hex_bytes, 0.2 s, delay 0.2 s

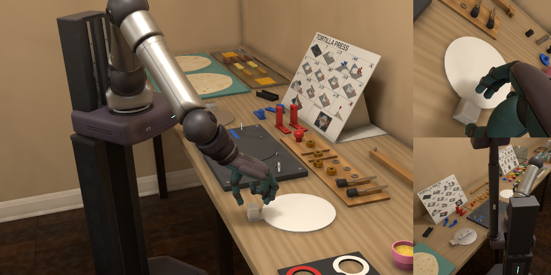R 69 627 1097, 1 100 0, 99 -1 10, 46, tips 15 17 124, 24 77 125, 6 78 126, -10 40 66, -21 39 59. Base. Camera 682, -3 39 92, 100 7 0

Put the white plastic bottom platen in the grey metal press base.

80480283C80080080085B800800800800800800800800800800800800800800800800800800
